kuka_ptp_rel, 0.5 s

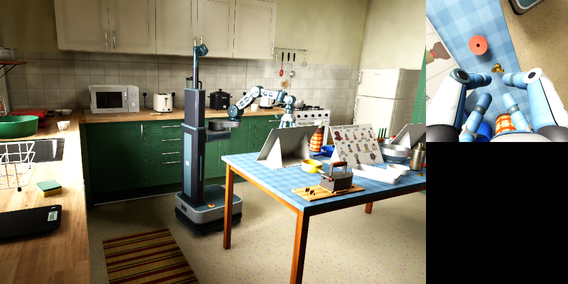R joints 27 43 40 66 -1 75 -83, 379 -525 153, 0 1 -100, 97 25 0, 34, tips 0 -26 158, 27 0 157, 0 27 158, -26 0 158. Torso joints 528. Base. Camera -1372 -2089 633, 54 81 -24, 83 -55 3

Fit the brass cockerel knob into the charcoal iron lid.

PTP_REL {A1 -2.96, A2 3.48, A3 3.97, A4 0.00, A5 0.02, A6 -3.94, A7 -0.56}
GRIP(33.8)
